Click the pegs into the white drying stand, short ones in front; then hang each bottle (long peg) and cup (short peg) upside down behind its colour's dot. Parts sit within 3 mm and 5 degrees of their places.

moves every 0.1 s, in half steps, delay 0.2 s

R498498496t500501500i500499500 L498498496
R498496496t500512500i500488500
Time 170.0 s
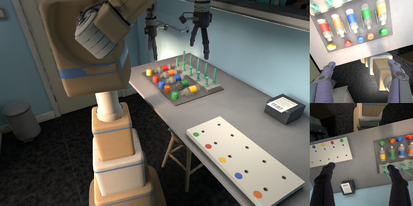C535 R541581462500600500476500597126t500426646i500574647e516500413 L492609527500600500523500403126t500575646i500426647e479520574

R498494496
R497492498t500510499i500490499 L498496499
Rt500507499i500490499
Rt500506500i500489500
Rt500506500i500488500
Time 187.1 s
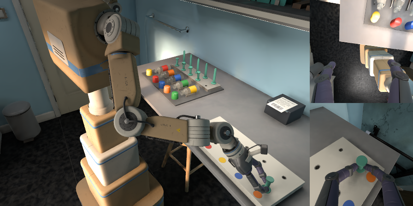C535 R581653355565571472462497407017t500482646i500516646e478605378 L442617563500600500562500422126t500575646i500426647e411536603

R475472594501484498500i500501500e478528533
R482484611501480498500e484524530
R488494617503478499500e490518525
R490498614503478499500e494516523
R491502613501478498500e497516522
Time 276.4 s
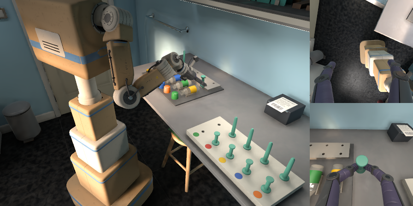C535 R555638489571566525536497407012t500485646i500514647e466616430 L401617588500600500580500439126t500575646i500426647e361536619

R489510388498530503500t500507498i500488495e451476469
R484514388499530504500t500505498i500490496e444480479
R480518390499530504500t500506498e443484488
R479522392501530503500e443488495
R479524392499530502500t500507497i500488495e448488498
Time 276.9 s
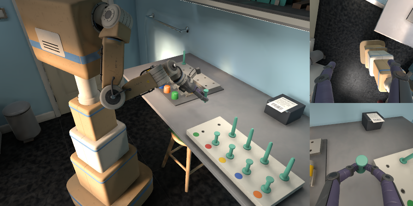C535 R553640462573568509514498401012t500485646i500514647e454609420 L401617588500600500580500439126t500575646i500426647e361536619

R479524396498530503500
R479522403499528504500
R484516424501522503500
R488510446500516500500
R493504471
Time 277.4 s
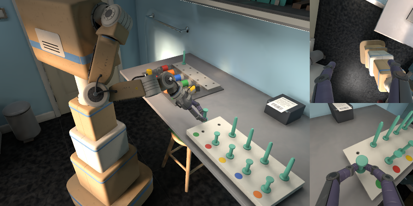C535 R547648432570570489486498401012t500485646i500514647e442605418 L401617588500600500580500439126t500575646i500426647e361536619

R497500491
hold
hold
hold
hold
R497498501
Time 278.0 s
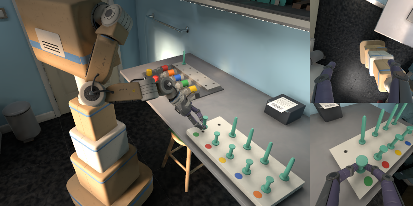C535 R545649425569571484479498402012t500485646i500514647e439605418 L401617588500600500580500439126t500575646i500426647e361537619

R496498502
hold
hold
hold
R495510497497500501500
R495524497496500502500
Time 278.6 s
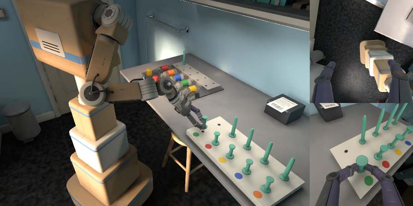C535 R545649425569571484479498402012t500485646i500514647e439605419 L401617588500600500580500439126t500575646i500426647e361536619

R495532497
R496530499
R496532499t500508497i500486494
R494532498t500509496i500484493
R495530497t500510496i500482492
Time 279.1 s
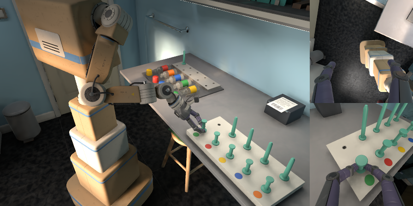C535 R545655425569570483479497402012t500486645i500514647e438607423 L401617588500600500580500439126t500575646i500426647e361536619

Rt500511496i500480491
Ri500478490
R495522497498500506500
hold
hold
R496506495
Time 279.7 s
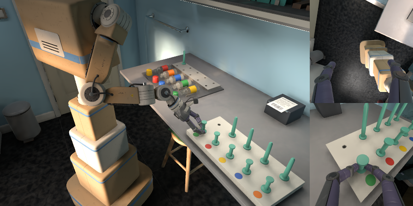C535 R545656425570569483479497402012t500487645i500515647e438608425 L400617588500600500580500439126t500575646i500426647e361537619

R496490495i500479490
R496488495t500506497i500485493
R495484497t500498499i500498497
R486472500t500493500i500506499e492488490
R474462506t500492501i500511501e483480486
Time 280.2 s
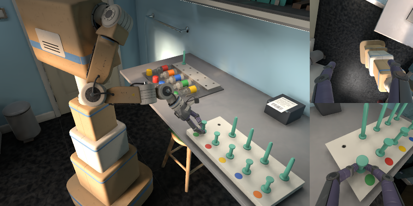C535 R545656425568571483479496402012t500486645i500514647e438608423 L401617588500600500580500439126t500575646i500426647e361537619

R465456527500494500500i500510502
R464458550500486500500t500498501i500504501
R476476578502476501500
R491502598502470501500t500501500
R505518607502466501500
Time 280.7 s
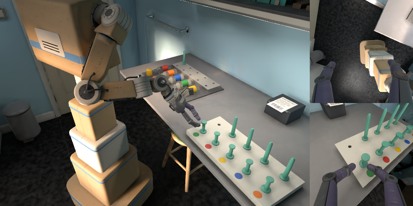C535 R539647430569571485483496401027t500478646i500521647e433604421 L401617588500600500580500439126t500575646i500426647e361536619

R509524608501464503500
R510520606501466503500
R510516606502466501500
R510508606502470501500
R512500607502472501500
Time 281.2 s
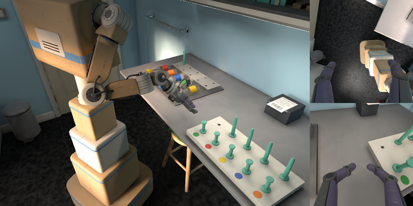C535 R540651457569572505512496401026t500478646i500521647e437611429 L401617588500600500580500439126t500575646i500426647e361536619

R511490609503472499500
R511482609503474499500
R511472604503478499500
R511466604503480499500
R509468605503480499500e563518543
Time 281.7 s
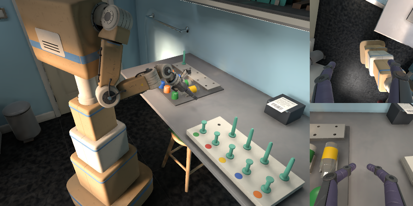C535 R544650486565572523537497407026t500478646i500521647e448618439 L401617588500600500580500439126t500575646i500426647e361536619

R503472609503480499500e574512531
R501480609502482501500e583504520
R497486611503484499500e589498522
R495492608503484499500e582496532
R491496610501484498500e571496548
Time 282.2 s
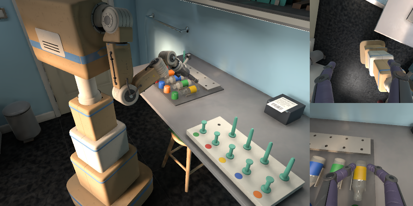C535 R546644514560572535552498415026t500478646i500521647e465622447 L401617588500600500580500439126t500575646i500426647e361536619

R488500610502484501500e557494563
R485504611502484501500e541494571
R485506611503484499500
R484508610503486499500
R482510609502486501500
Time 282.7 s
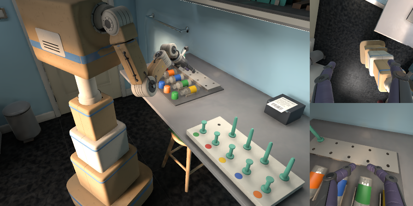C535 R545644543555571543563499422026t500478646i500521647e484620459 L401617588500600500580500439126t500575646i500426647e361536619

R480512612502484501500
R481514610502484501500
R481514610503486502500
R481512606503486502500
R482510594503488499500
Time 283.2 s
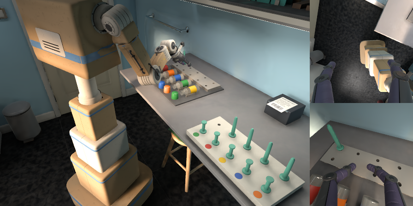C535 R542648571549571550572499431026t500478646i500521647e488617480 L401617588500600500580500439126t500575646i500426647e361536619

R484508574503490499500
R487504551502492501500
R490500525
R496498507
hold
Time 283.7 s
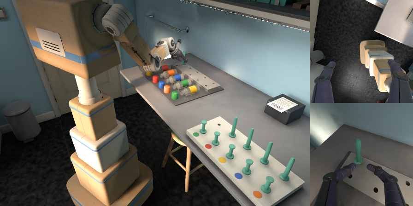C535 R540651594545571555578499438026t500478646i500521647e488610498 L401617588500600500580500439126t500575646i500426647e361536619

hold
hold
hold
Re507496500
hold
R501498496
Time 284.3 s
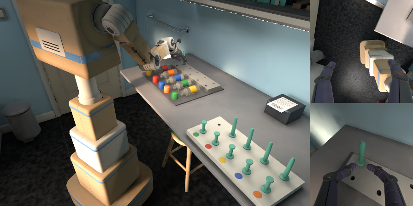C535 R539651595544571555579500438026t500478646i500521647e488609499 L401617588500600500580500439126t500575646i500426647e361536619

hold
hold
R505508506
R513518516
R516524523
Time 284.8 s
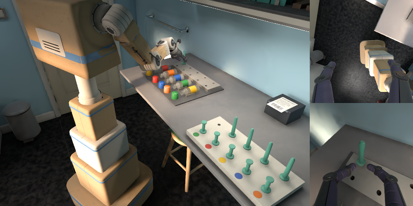C535 R539651595544571555579500438026t500478646i500521647e489609498 L401617588500600500580500439126t500575646i500426647e361536619

R515520520t500505500i500495500
R511512512
R503502502t500505500i500495500
Rt500505500i500495500
Rt500505500i500495500
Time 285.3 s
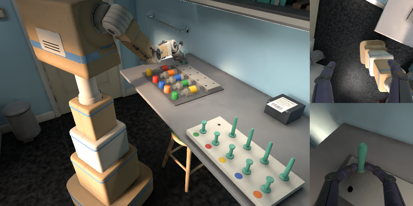C535 R543657600544571555579500438018t500483646i500518647e490604505 L401617588500600500580500439126t500575646i500426647e361536619

R499496497t500505500i500495500
Rt500503499i500495498
Rt500508496i500487494
R499496497t500512494i500480491
R498486496t500512494i500480491
R498474496
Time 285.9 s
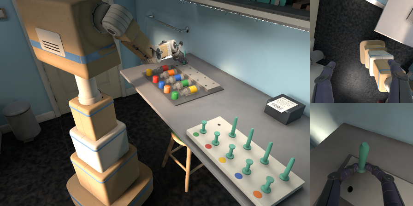C535 R543657600544571555579500438013t500486646i500516647e490603505 L401617588500600500580500439126t500575646i500426647e361536619

R499466497
R500460493
R502458475501502498500
R508458450501504498500
R514466422501508498500
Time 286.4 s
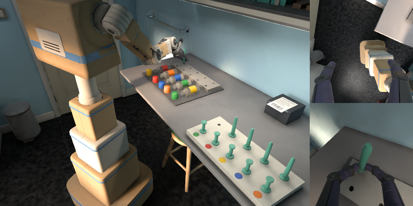C535 R543651600544571555579500438012t500487645i500516647e490604504 L401617588500600500580500439126t500575646i500426647e361536619

R517478403502510497500e507540422
R519486390502510497500e505538411
R520490385502510497500
R520492381502512497500
R519494383501512496500
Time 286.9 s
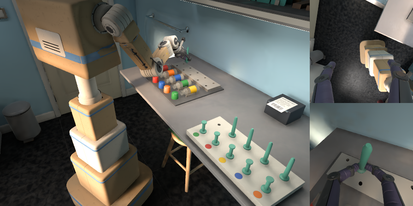C535 R546644580549569554575499433012t500487645i500516647e491614486 L401617588500600500580500439126t500575646i500426647e360536619

R520492381501514496500
R519492383501516496500
R519494383502516497500e479508420
R520494381502518497500
R519494383501518498500
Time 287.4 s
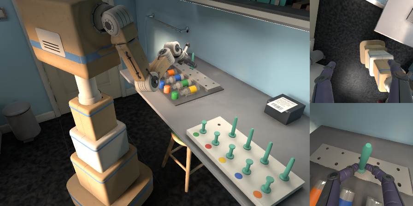C535 R550642553556567550568498427012t500487645i500516647e485620464 L401617588500600500580500439126t500575646i500426647e361536619

R518492384499520497500
R517494383499520497500e463494436
R517494383502520497500e462492438
R515496385501520498500
R516498380500522500500
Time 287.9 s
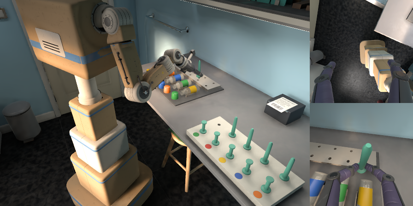C535 R555641520565565540554497416012t500487645i500516647e475621445 L401617588500600500580500439126t500575646i500426647e361536619

R515500385500522500500
R514504384500522500500e476480447
R514506384499520502500e484476445
R514506384499520504500e486474449
R512510383499522504500e486474457
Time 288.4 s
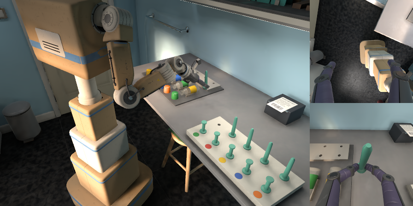C535 R559642490572564528538498407012t500487645i500516647e466617432 L401617588500600500580500439126t500575646i500426647e361536619

R512512387499522504500
R511516384498522506500
R511516384498522506500
R511514391498520506500
R510512400498518506500
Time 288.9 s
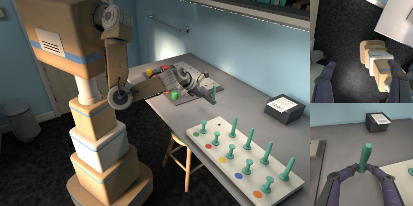C535 R562645460573567514520499402012t500487645i500516647e462610420 L401617588500600500580500439126t500575646i500426647e361536619

R506510420499514504500
R502506443501512503500
R499502470
R498498489
hold
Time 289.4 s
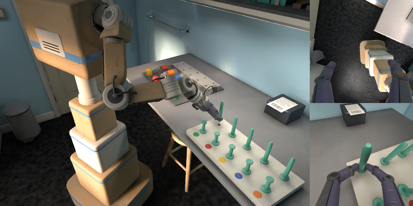C535 R564649436571571504506500400012t500487645i500516647e460606415 L401617588500600500580500439126t500575646i500426647e361536619

hold
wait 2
R496496502
hold
hold
R497496501
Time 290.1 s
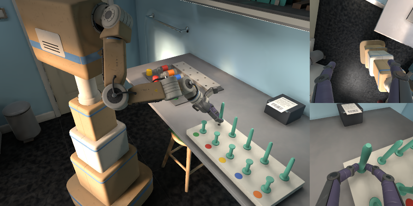C535 R565649435571571503505500400012t500487645i500516647e460606415 L401617588500600500580500439126t500575646i500426647e361536619

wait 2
R497504501494500501500
R497512501490500500500
R497518501491500499500e498504506
R496522499496500499500
R496524499
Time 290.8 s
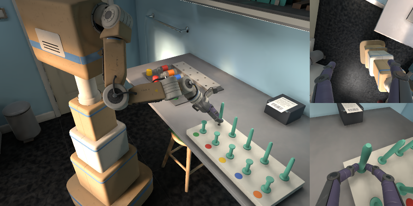C535 R564650436570571501505497400012t500487645i500516647e460607416 L401617588500600500580500439126t500575646i500426647e361536619

R496526499
R496528499
R494532498499500502500
R495526497
hold
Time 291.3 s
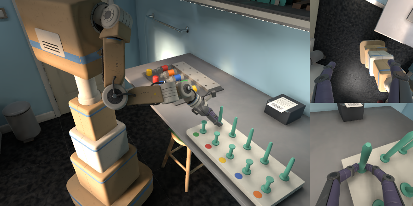C535 R564656436571570499505494400012t500488645i500516647e459608418 L400617588500600500580500439126t500575646i500426647e361536619

hold
hold
R496506495
R498492496
R498488496t500505498i500485493
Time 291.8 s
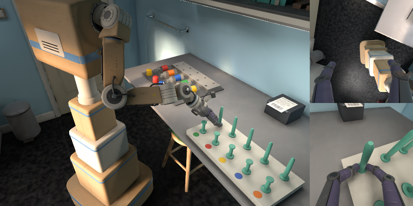C535 R564656436572569499505494400012t500488644i500517647e459609418 L400617588500600500580500439126t500575646i500426647e361537619

R495486497t500497500i500497497
R485472497t500491501i500505499
R472458503t500491501i500509501
R458450520499498502500
R452448542501494503500t500494501i500507501e492484483
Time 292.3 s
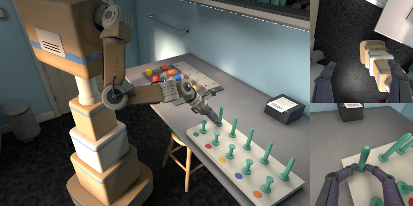C535 R563653435571571499505494400018t500482645i500517646e459608417 L401617588500600500580500439126t500575646i500426647e361536619

R456464572499492504500t500487500i500514500e510494492
R465482597500490507500i500512500e530508509
R472496612500488507500e546520524
R475502611500486507500e547534549
R475506611500488507500e541554586
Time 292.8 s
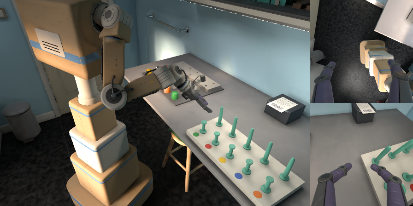C535 R553644452568573503511494401049t500467646i500532647e458606415 L401617588500600500580500439126t500575646i500426647e361536619

R478502611500488507500e528574640
R478500611500488507500e506574683
R477500612499488509500e498546656
R477498615499488509500e509520593
R478496611499490509500e524506553
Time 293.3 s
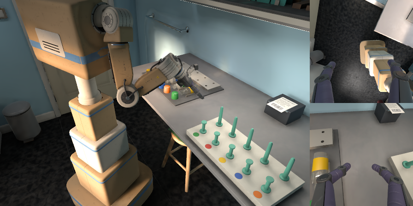C535 R548645481563577510522495403053t500465646i500534647e466621442 L401617588500600500580500439126t500575646i500426647e361536619

R476492610499490509500e534504557
R478490611500490507500e537500571
R478486611500492507500e536494575
R478484611499492509500e542490567
R476484610499492512500e543484554
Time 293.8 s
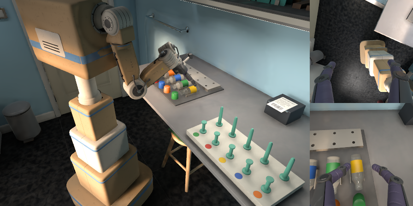C535 R543644511556582514531495405053t500465646i500534647e472623462 L401617588500600500580500439126t500575646i500426647e361536619

R475486609499492512500e546482553
R469492607497490515500e542478560
R464498606495490518500e534474567
R458506602494492523500e522470575
R451514597494492527500e508466585
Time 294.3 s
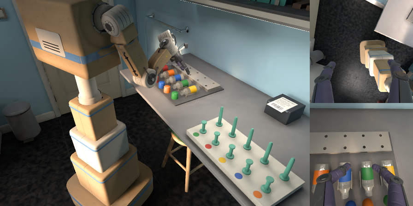C535 R537642539546588515538496408053t500465646i500534647e483619477 L401617588500600500580500439126t500575646i500426647e361536619

R448520588491490530500
R448522576491490530500
R457518560492492526500
R471512539495496518500
R485506519
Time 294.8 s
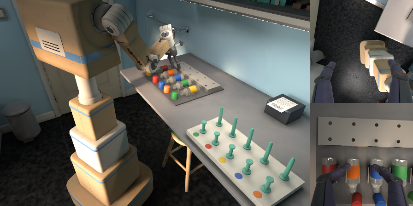C535 R525647563522597509545499411053t500465646i500534647e485611498 L401617588500600500580500439126t500575646i500426647e361536619

R493500503
R498498496
hold
hold
hold
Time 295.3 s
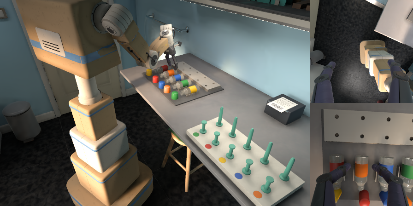C535 R522649567516598508546500411053t500465646i500534647e485607503 L401617588500600500580500439126t500575646i500426647e361536619

R501498496
R503498495
hold
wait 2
R501516498
R503534499
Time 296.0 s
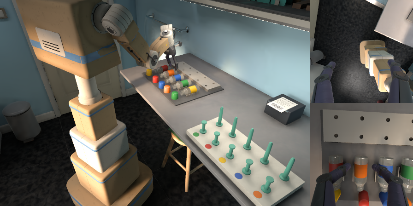C535 R522649566516598508546500411053t500465646i500534647e485607503 L401617588500600500580500439126t500575646i500426647e361536619

R506542499
R507538500t500505500i500495500
R504524498
R501508498t500505500i500495500
Rt500505500i500495500
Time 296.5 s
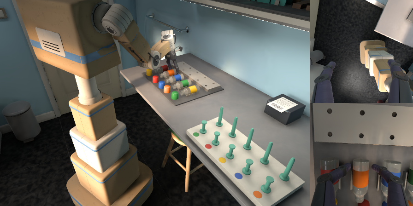C535 R523657567516598508546500411051t500466646i500534647e487607501 L401617588500600500580500439126t500575646i500426647e361536619

Rt500505500i500495500
Rt500505500i500495500
Rt500501499i500498499
Rt500506498i500491497
Rt500510497i500485495
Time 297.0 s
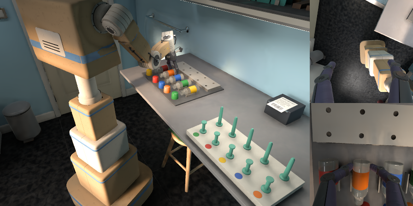C535 R524658567516598508546500411038t500473647i500527647e488607501 L401617588500600500580500439126t500575646i500426647e361536619

Rt500513496i500482494
R498498496
hold
hold
Ri500483495
R499496497
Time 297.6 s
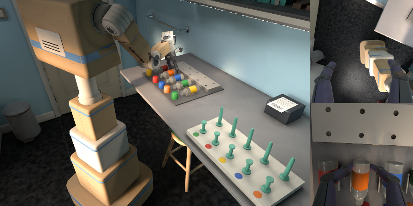C535 R523658567516598508546500411036t500474645i500526646e488608501 L401617588500600500580500439126t500575646i500426647e361536619

R501486496
R503466492
R510446482502500497500
R520430463504500491500
R535426442504500483500
R548436422506500477500
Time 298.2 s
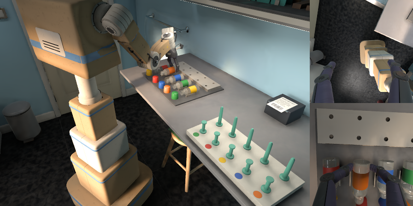C535 R525653566517598509546500411036t500474645i500526646e487608501 L401617588500600500580500439126t500575646i500426647e361536619

R555452412507500476500e497528452
R560464405508500474500
R561474406508500474500
R561480406508500474500
R560482405509502472500
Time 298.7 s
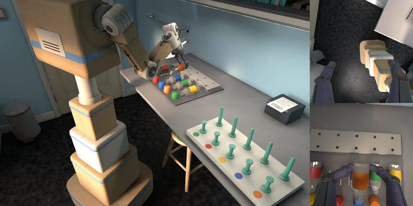C535 R538637544537592516546497411036t500474645i500526646e484615490 L401617588500600500580500439126t500575646i500426647e361536619

R562482402507502471500
R562482402507502471500e495514419
R561482403509504472500e493510421
R558482404511504473500e495504412
R559482402509506472500e503494393
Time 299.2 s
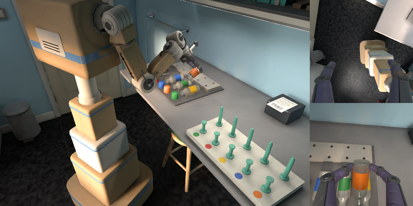C535 R555633520558579522544493410036t500474645i500526646e482621470 L401617588500600500580500439126t500575646i500426647e360536619

R556480403509506472500e516476363
R557480401512508472500e520458342
R556476403514508473500e507448358
R556476403512508472500e485460398
R555474405512510472500e469474438
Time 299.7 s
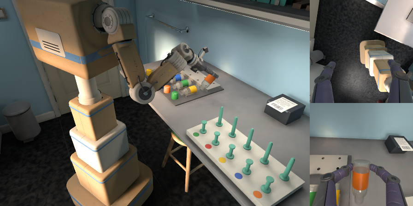C535 R570629495576561524536492407036t500474645i500526646e481618441 L401617588500600500580500439126t500575646i500426647e360536619

R554474399512512472500
R549476400512512472500
R544476397512510472500
R539476393513510470500
R531474393511510469500
